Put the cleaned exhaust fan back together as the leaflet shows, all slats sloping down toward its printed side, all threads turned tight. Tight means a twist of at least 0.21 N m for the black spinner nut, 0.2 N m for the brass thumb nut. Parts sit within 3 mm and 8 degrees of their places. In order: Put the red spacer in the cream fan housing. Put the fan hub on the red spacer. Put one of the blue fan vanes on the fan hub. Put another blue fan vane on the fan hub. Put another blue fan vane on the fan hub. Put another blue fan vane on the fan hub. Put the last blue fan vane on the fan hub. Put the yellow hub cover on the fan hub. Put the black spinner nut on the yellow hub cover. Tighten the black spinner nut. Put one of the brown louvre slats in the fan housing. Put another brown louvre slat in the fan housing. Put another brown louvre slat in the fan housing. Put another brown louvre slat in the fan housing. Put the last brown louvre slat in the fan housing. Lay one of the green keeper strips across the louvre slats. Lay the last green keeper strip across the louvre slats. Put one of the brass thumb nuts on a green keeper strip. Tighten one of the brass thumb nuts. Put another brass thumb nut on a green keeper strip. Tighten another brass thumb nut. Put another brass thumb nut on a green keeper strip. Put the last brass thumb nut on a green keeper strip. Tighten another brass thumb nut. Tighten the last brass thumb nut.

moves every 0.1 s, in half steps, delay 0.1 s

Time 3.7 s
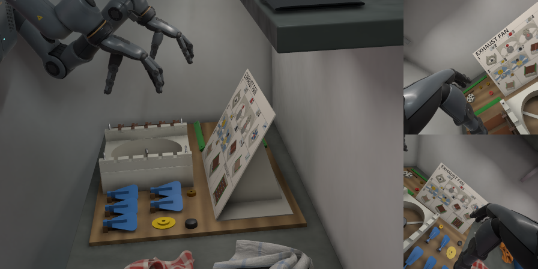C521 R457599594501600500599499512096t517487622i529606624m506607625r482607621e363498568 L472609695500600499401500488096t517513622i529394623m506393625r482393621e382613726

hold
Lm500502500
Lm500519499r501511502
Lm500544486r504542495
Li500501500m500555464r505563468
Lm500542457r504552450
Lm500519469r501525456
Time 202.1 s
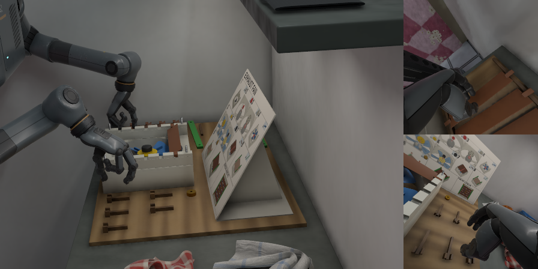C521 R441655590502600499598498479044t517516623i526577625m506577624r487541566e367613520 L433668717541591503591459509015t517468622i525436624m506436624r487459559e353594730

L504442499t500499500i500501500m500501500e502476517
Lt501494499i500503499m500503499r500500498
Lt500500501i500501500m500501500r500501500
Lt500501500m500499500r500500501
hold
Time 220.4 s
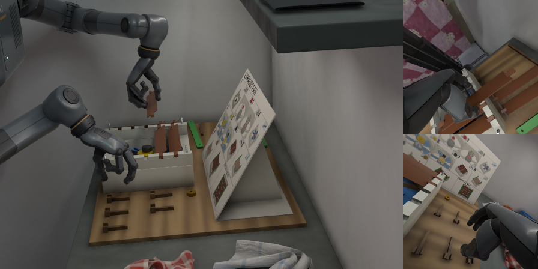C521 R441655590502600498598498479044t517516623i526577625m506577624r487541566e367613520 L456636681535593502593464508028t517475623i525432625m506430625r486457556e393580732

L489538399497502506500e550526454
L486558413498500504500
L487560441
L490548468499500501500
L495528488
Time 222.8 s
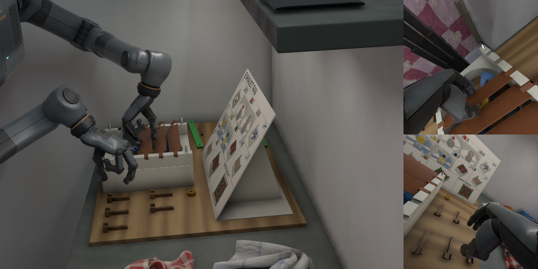C521 R441655590502600499598498479044t517516623i526577625m506577624r487541566e367613520 L453655655527596500596473507029t517476624i525432625m506430625r486457556e406591717

Lt500502500i500497500m500497500
Lt500503500i500496500m500496500
Lt500505500i501494500m500496500r500501504
Lr500502506
Lr500503507
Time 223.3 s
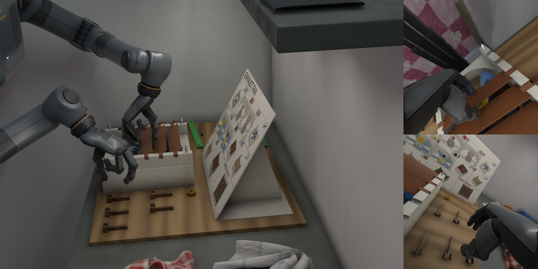C521 R441655590502600499598498479044t517516623i526577625m506577624r487541566e367613520 L453655655527596500596473507036t516479624i526428625m506425625r486457557e406591717

Lm500500499r500501506
hold
Lr500500503
L499488501
L494468503
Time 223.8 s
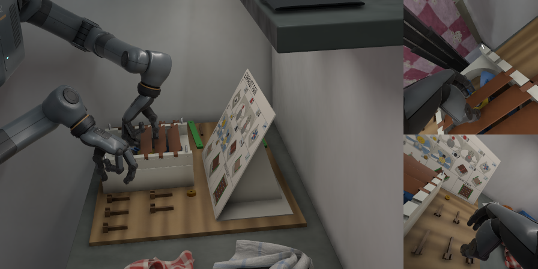C521 R441655590502600499598498479044t517516623i526577625m506577624r487541566e367613520 L453655655527596500596473507041t516482624i526425625m506425624r487460566e406591717

L494446508
L498428518499500499500
L499432541502498493500t500501500i500499500m500499500
L500458568503498486500
L499482579502500482500i500499500
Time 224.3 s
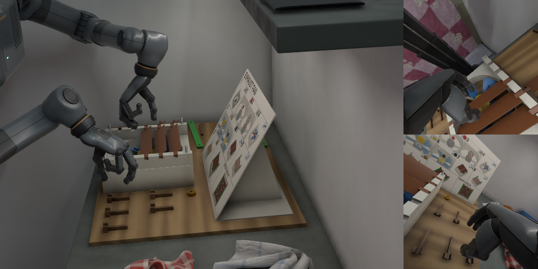C521 R441655590502600499598498479044t517516623i526577625m506577624r487541566e367613520 L452641659529596500595471508041t516482624i526424625m506424624r487460567e404585723

L500494571504500483500
L499500547503500489500
hold
L501500501
hold
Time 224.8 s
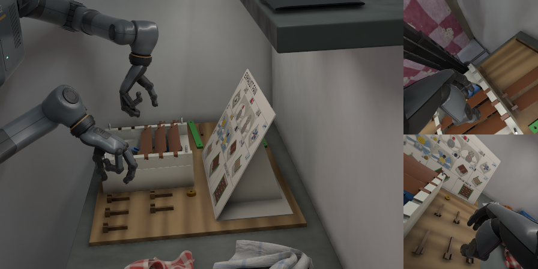C521 R441655590502600498598498479044t517516623i526577625m506577624r487541566e367613520 L452639674541591502591459507043t516483624i526424625m506424624r487460567e394578733

hold
L501502504
L511504515500500497500e492510500
L525508534497502494500e479524498
L535514560497504494500e466538496
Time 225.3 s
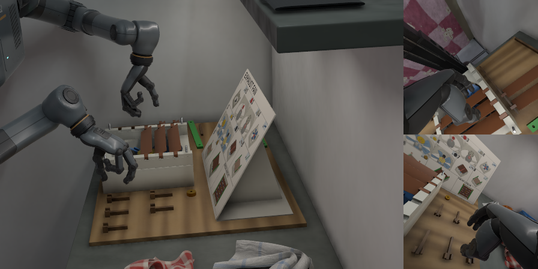C521 R441655590502600499598498479044t517516623i526577625m506577624r487541566e367613520 L453639676541591503591459507043t516483624i526424625m506424624r487460567e393579733

L537524591497504494500e455546495
L524532619e444548495
L504538635503498500500e438546491
L482540632506496503500e440540490
L469536615505496506500e445530490
